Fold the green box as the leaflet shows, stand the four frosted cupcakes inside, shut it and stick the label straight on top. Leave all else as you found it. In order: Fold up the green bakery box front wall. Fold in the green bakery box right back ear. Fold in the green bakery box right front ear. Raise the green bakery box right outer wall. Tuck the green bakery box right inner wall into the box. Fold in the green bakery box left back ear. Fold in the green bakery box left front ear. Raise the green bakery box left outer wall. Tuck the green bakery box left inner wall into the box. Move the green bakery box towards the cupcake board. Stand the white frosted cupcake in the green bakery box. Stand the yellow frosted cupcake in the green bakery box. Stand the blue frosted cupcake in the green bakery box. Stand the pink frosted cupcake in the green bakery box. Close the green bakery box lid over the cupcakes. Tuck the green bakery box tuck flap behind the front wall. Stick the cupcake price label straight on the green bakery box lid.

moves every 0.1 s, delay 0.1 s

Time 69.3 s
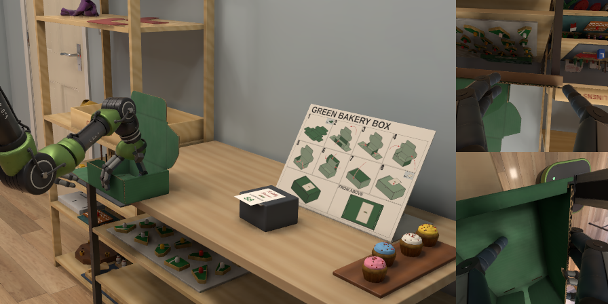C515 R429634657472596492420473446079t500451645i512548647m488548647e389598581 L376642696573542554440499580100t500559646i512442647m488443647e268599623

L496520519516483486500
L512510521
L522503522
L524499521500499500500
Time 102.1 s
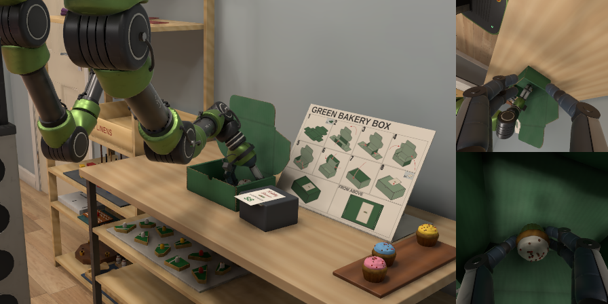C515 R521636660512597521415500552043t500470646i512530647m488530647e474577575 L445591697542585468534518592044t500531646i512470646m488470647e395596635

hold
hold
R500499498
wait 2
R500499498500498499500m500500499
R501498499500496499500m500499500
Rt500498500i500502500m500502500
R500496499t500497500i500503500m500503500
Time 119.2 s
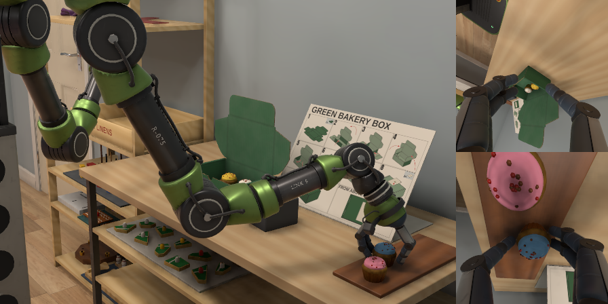C515 R596634548514597519418500558052t500465645i512534647m488534647e493596522 L445591697542585468534517592044t500531646i512470646m488470647e395596635

Rt500501500i500499500m500499500
Rt500504499i500497499m500497499
Rt500507499i500495499m500495499
Rt500509498i500493499m500493499
Rm500493499
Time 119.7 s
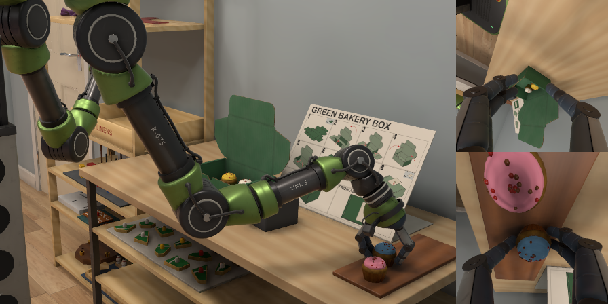C515 R596634548514597519418500558045t500469645i512531646m488532646e493596522 L445591697542585468534518592044t500531646i512470646m488470647e395596635

R499495499t500507499i500494499m500492499
R499488499t500506499m500493499
R500477499t500505500i500496500m500495500
R500465499t500503500i500498500m500497500
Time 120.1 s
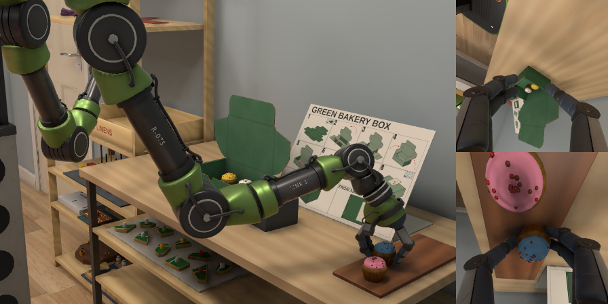C515 R596633548514597519418500558041t500471645i512529646m488530646e493596522 L445591697542585468534518592044t500531646i512470646m488470647e395596635

R500465500t500502500i500499500m500498500
R499475500t500501500m500499500
Rt500499500i500499500
Ri500501500
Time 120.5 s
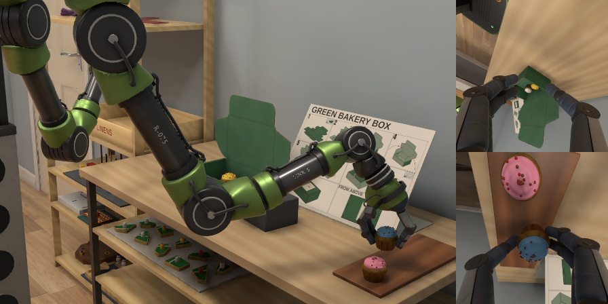C515 R596624548514597519418500558041t500471645i512529646m488530646e495595523 L445591697542585468534517592044t500531646i512470646m488470647e395596635

hold
R500499499t500501500i500499500
R497499502t500501500i500499500
R484497518
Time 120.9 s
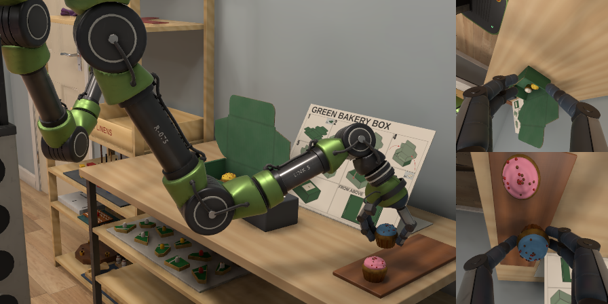C515 R596623548514597519418500558043t500470645i512529646m488530647e495595523 L445591697542585468534518592044t500531646i512470646m488470647e395596635

R469494536
R456491551m500499500
R451489557500501500500
R449487558
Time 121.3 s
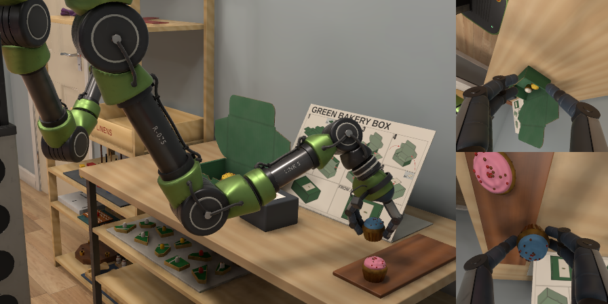C515 R589621557514597519418500558043t500470645i512529646m488530647e491597525 L445591697542585469534517592044t500531646i512470646m488470647e395596635

R450486557501502500500
R450485557501502501500i500500501
R450485557501502501500
R450484557500502501500
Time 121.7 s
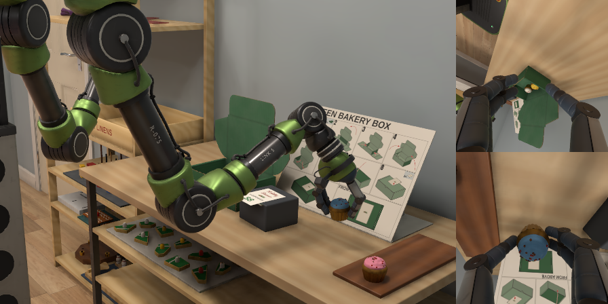C515 R573617576515597519420501559043t500470645i512529647m488530647e485598531 L445591697542585468534518592044t500531646i512470646m488470647e395596635

R450484557
R450486558i500500499
R450488558
R450490558
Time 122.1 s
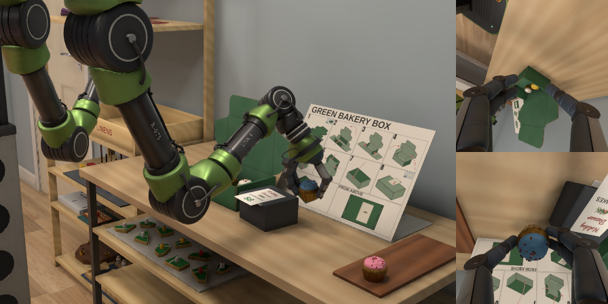C515 R559613593515597519421500561043t500470645i512530647m488530647e481597539 L445591697542585468534518592044t500531646i512470646m488470647e395596635

R450492558
R450495558
R449497558501501500500
R449500557501502500500
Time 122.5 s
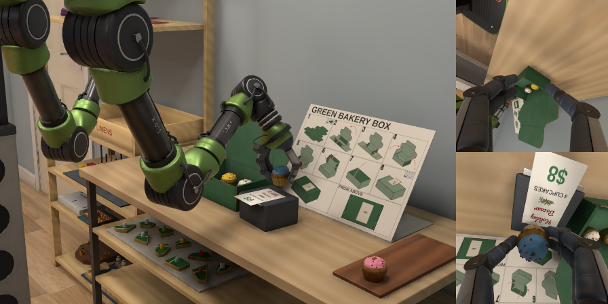C515 R541610616515597519421500561043t500470645i512530646m488530647e478594549 L445591697542585468534518592044t500531646i512470646m488470647e395596635

R448503556501503500500
R448506555500504500500
R448511553500505501500
R453520547500505501500
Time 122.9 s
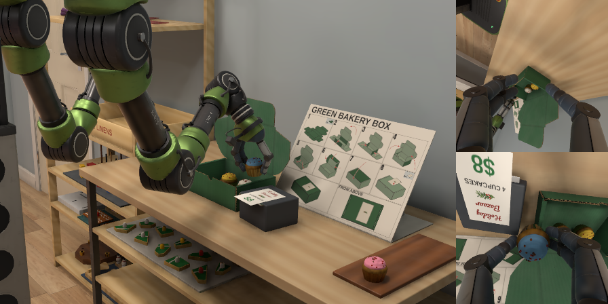C515 R524611635516597518423501564043t500470645i512530646m488530647e473589560 L445591697542585468534518592044t500531646i512470646m488470647e395596635

R461530538501504501500
R475538523
R487541511501501500500
R495541502
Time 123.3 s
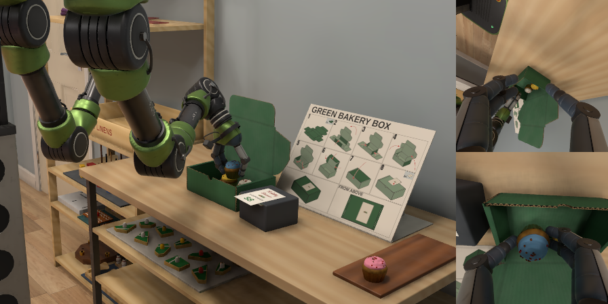C515 R511619649516597517426500567043t500470645i512530646m488530647e468584569 L445592698542585468534518592044t500531646i512470646m488470647e395596635

R499538499
R500531498
R500524498
R500514498
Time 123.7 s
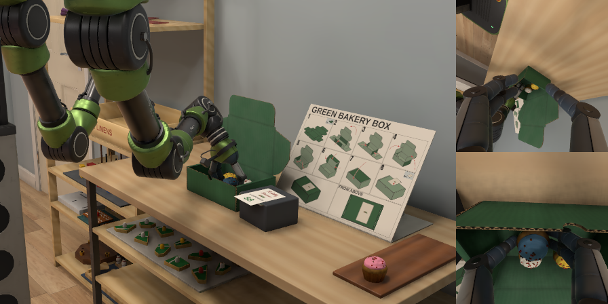C515 R510632650516597517426500568043t500470645i512530646m488530647e467584568 L445591697542585468534518592044t500531646i512470646m488470647e396596635

hold
R500501499
hold
hold
hold
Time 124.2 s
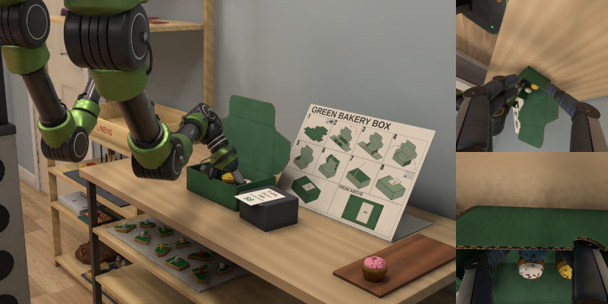C515 R510636650516597518426500567043t500470645i512530646m488530647e467585568 L445591697542585468534518592044t500531646i512470646m488470647e395596635

hold
R500499498500499500500t500501500m500499500
R501499498t500501500m500499500
R501498498500499500500t500498500i500502500m500502500
R501496498t500497500i500503500m500503500
R500489498t500495500i500505500m500505500
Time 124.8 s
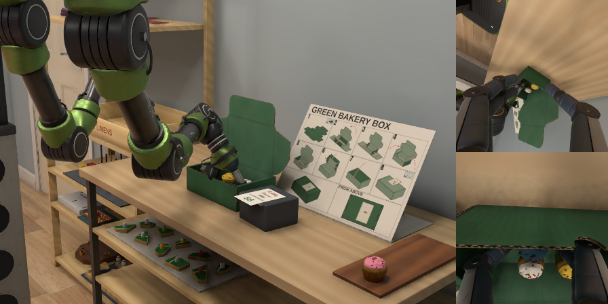C515 R510636650516597518425500567045t500469645i512530646m488531647e467585567 L445591697542585468534518592044t500531646i512470646m488470647e395596635

R500480498t500492500i500508500m500508500
R500466498t500484500i500516500m500515500
R500454499t500484500i500516500m500515500
R500448499i500512500
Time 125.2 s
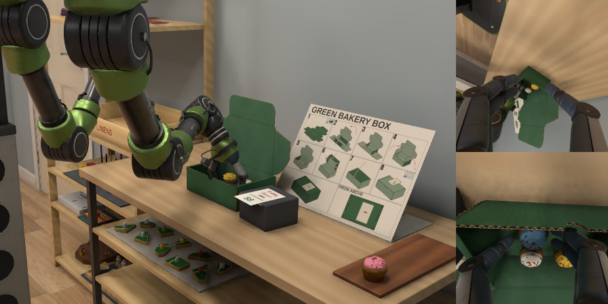C515 R510629650516597518425500567067t500458646i512541647m488541647e467585567 L445591697542585468534518592044t500531646i512470646m488470647e395596635

R502450496500499500500
R516461479499497500500
R531474461499494501500
R543485445499492501500m500501500
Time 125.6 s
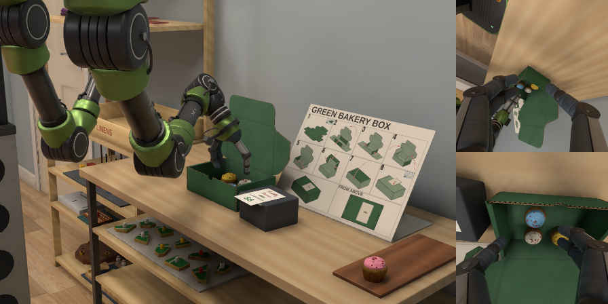C515 R512614647516597518424500565083t500449645i512550647m488549647e468584569 L445592698542585468534518592044t500531646i512470646m488470647e395596635

R548490438499492501500
R548493435498494501500
R546496434498496501500
R544498433498498502500
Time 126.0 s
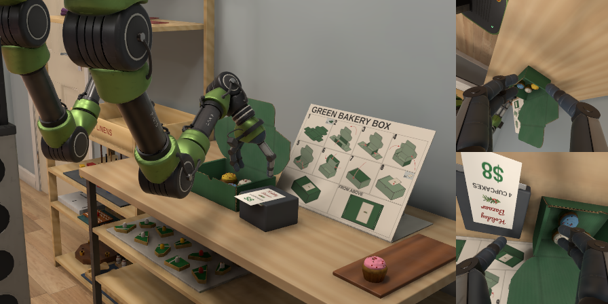C515 R528611627512598518419499559083t500449645i512550647m488550647e473591557 L445591697542585468534518592044t500531646i512470646m488470647e396596635

R543500432
R542500431499501501500
R542501431499502500500
R542500431499502499500
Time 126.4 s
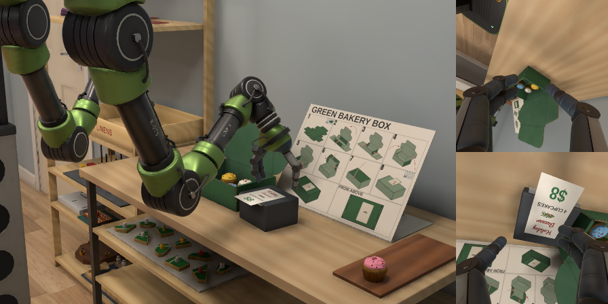C515 R541611605510598517419499558083t500449645i512550647m488550647e477596545 L445591697542585468534518592044t500531646i512470646m488470647e395596635

R542499432499501498500
R543497432499500497500
R543496433499500496500
R543497433500499496500
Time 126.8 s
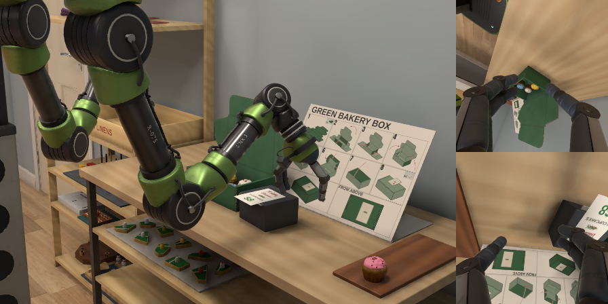C515 R555610583512598516419500559083t500449645i512550647m488550647e479599535 L445591697542585468534518592044t500531646i512470646m488470647e395596635

R543499433500499496500
R543502432501499497500
R542506432501499498500
R540511431
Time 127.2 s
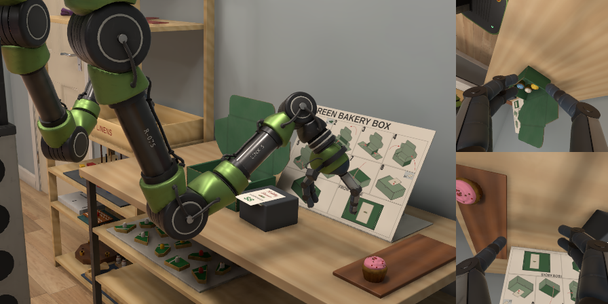C515 R570610561515597517418503558083t500449645i512550647m488550647e481600526 L445591697542585468534518592044t500531646i512470646m488470647e395596635

R538516431501499499500
R536521432502500500500
R533523435502501501500
R523517453
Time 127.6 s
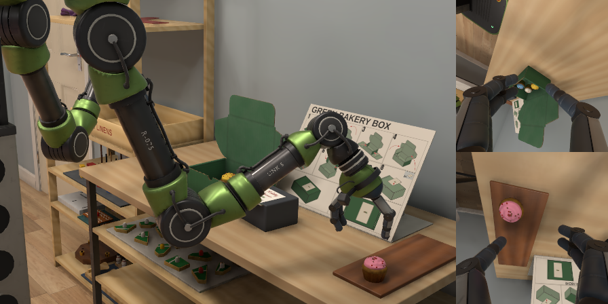C515 R582616539515597519418501557083t500449645i512550647m488550647e484600519 L445591697542585468534518592044t500531646i512470646m488470647e395596635

R512509474501501501500
hold
hold
hold
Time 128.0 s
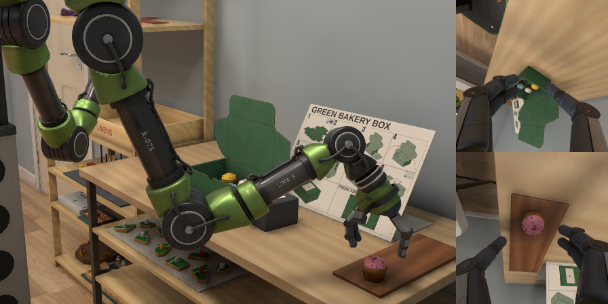C515 R587619530513597520418499557083t500449645i512550647m488550647e486600515 L445591697542585469534517592044t500531646i512470646m488470647e395596635

hold
hold
hold
R499500500
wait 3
R499512501t500504500i500496500m500496500
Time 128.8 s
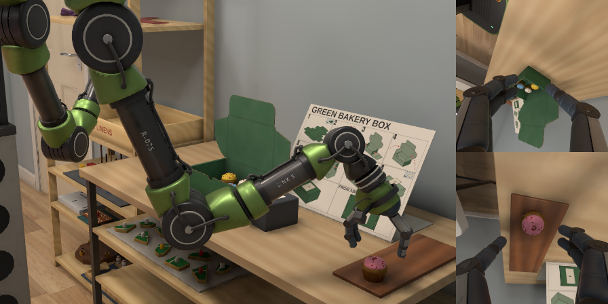C515 R586620530514597520418500558083t500449645i512550647m488550647e486600515 L445591697542585468534518592044t500531646i512470646m488470647e395596635

R500525502t500512500i500488500m500489500
R499534501t500512500i500488500m500489500
R499535500t500512500i500488500m500488500
R499529500t500511500i500489500m500488500
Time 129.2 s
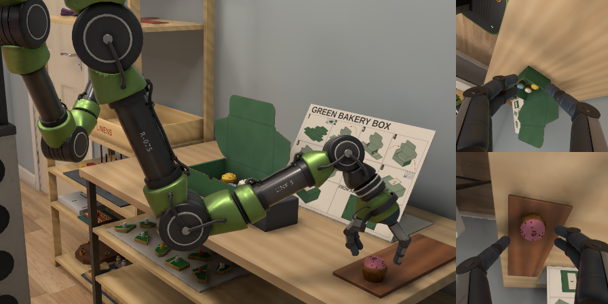C515 R587626531513597520418499558067t500458646i512541647m488542647e484600515 L445591697542585468534517592044t500531646i512470646m488470647e395596635

R500521500t500503500i500498500m500498500
R499512500t500502500i500498500m500497500
R499506499t500502500i500499500m500498500
Rt500506499i500495499m500495499
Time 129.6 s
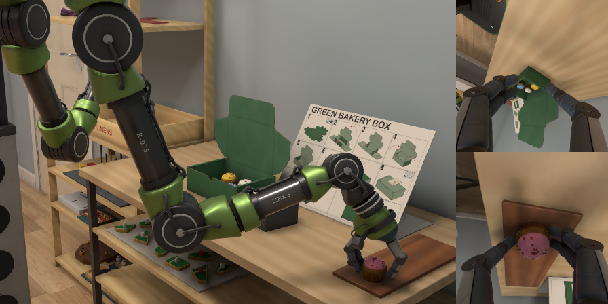C515 R587634531513597520418499558052t500465646i512535647m488535647e482601515 L445591697542585468534517592044t500531646i512470646m488470647e395596635

Rt500503500i500497500m500496500
Rt500502500
Rt500505499i500497500m500496499
Rt500508498i500494499m500493498
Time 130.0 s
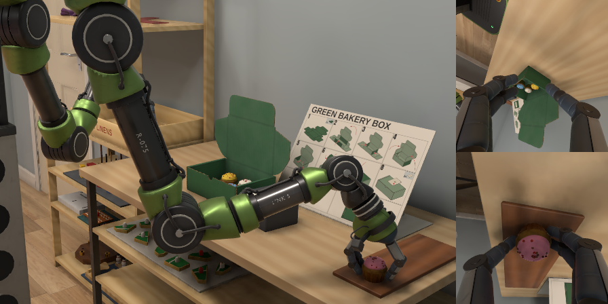C515 R586635531514597520418500558046t500469645i512532646m488531647e482601515 L445591697542585468534518592044t500531646i512470646m488470647e395596635

R500498500
R500492500t500506499m500495499
R500483500t500504500i500497500m500496500
R499471499t500502500i500498500m500498500
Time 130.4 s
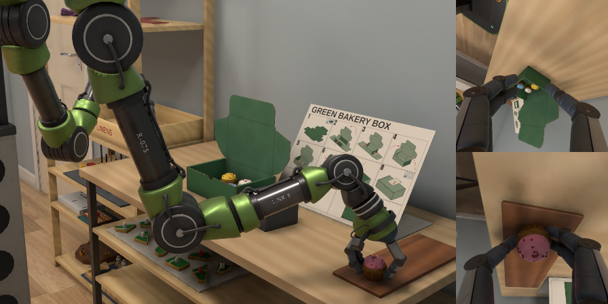C515 R587634531514597520418500558041t500471645i512530646m488529646e482601515 L445591697542585468534518592044t500531646i512470646m488470647e395596635

R499463499t500501500
R499469499i500499500m500499500
Rt500500501
hold
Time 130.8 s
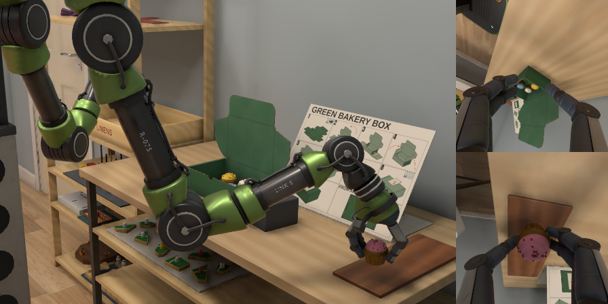C515 R587624531514597520418500558042t500471645i512530646m488529646e485600515 L445591697542585468534517592044t500531646i512470646m488470647e395596635

Ri500499500
Rt500500499i500501500m500500501
Rt500500499
R492498511
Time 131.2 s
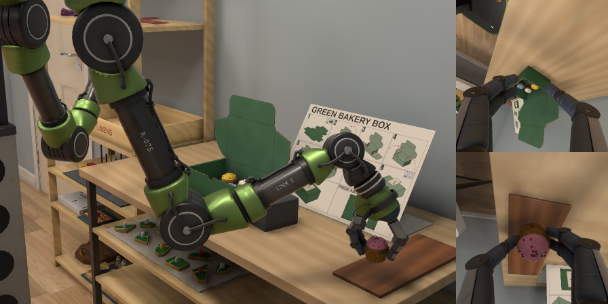C515 R587623531514597520418500558043t500470646i512530647m488530647e485600515 L445591697542585468534518592044t500531646i512470646m488470647e395596635

R480495531t500501500i500499500m500499499
R468492550500501500500
R461489560500502500500
R458488564500503500500
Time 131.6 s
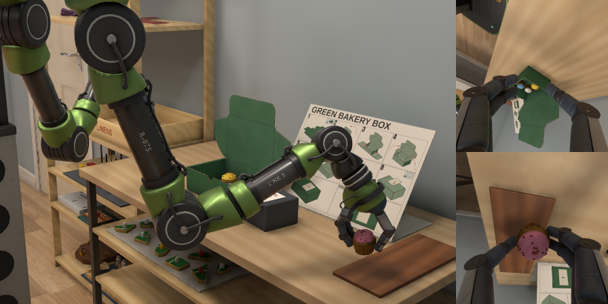C515 R580621541514597520419500558043t500470645i512531647m488529647e483601517 L445591697542585469534517592044t500531646i512470646m488470647e395596635

R457487564500503500500
R457486564500503500500
R456486564500503500500
R457486564
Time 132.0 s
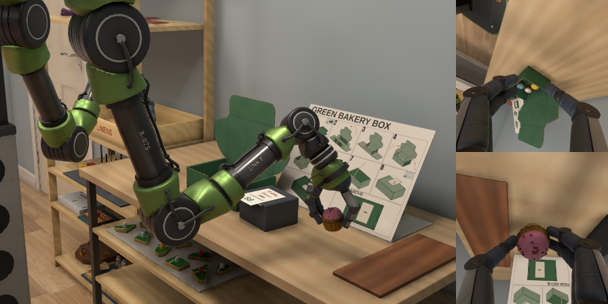C515 R567617563515597519421501561043t500470645i512531647m488529646e478602523 L445591697542585468534518592044t500531646i512470646m488470647e395596635

R457485564501502500500
R458486564
R458487565501500501500
R460489566500498501500
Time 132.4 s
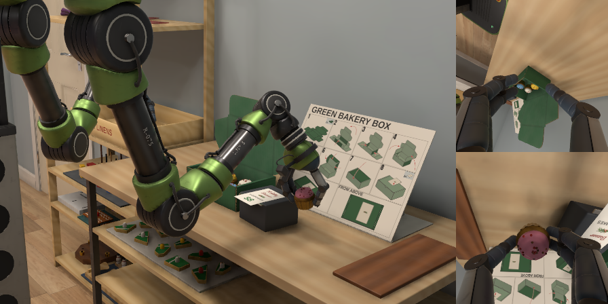C515 R553613584516597518422501563043t500470645i512531647m488529646e476601531 L445591697542585468534518592044t500531646i512470646m488470647e395596635

R460491566500496501500
R461493566501495501500
R460495566501494501500
R460497566501494500500
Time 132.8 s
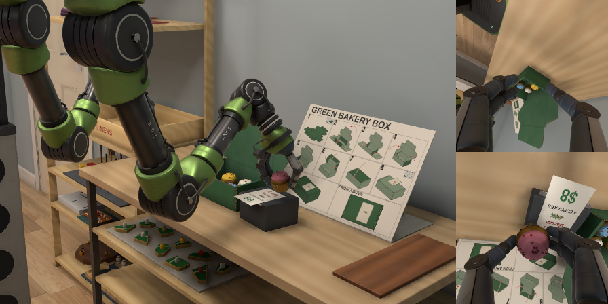C515 R541610606515597519420500560043t500470645i512531647m488529646e476597542 L445591697542585468534518592044t500531646i512470646m488470647e395596635

R459499566500495500500
R458501565
R456502564
R454503562501501501500
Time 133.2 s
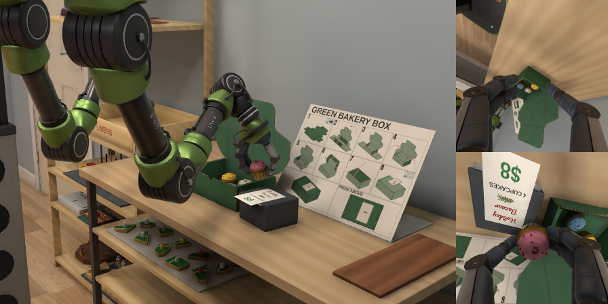C515 R529610626514597519417501556043t500470645i512531647m488529646e474592554 L445591697542585468534518592044t500531646i512470646m488470647e395596635

R452503560501503501500
R450504559501506500500
R448505557501508500500
R450512552501509500500
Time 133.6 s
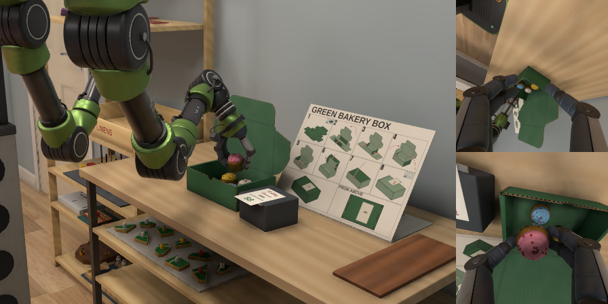C515 R512612649514597519419501559043t500470645i512531647m488529646e470584567 L445591697542585468534518592044t500531646i512470646m488470647e395596635

R456521544501509500500
R467531532501507500500
R481538517
R492541506
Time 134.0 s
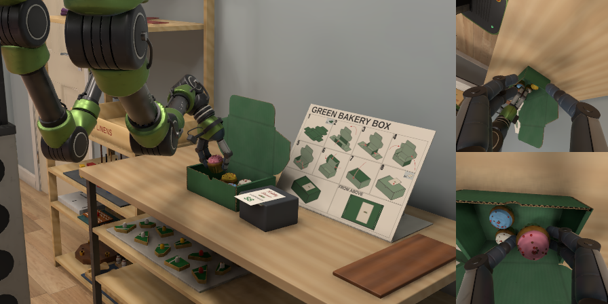C515 R499620664517597517425501567043t500470645i512531647m488529646e464574579 L445592698542585468534518592044t500531646i512470646m488470647e396596635

R498540500501501501500
R499534499
R500527498
R500518498
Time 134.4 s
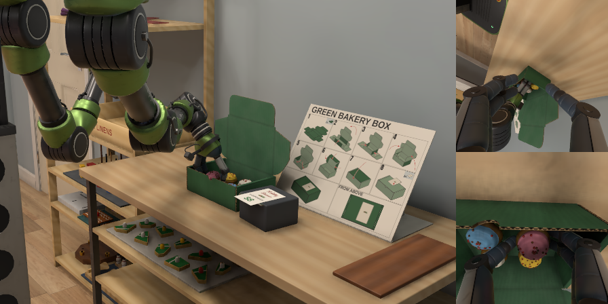C515 R498633665516597518426500568043t500470645i512531647m488529646e463572581 L445591697542585468534518592044t500531646i512470646m488470647e396596635

R500510498500500500500
hold
hold
hold
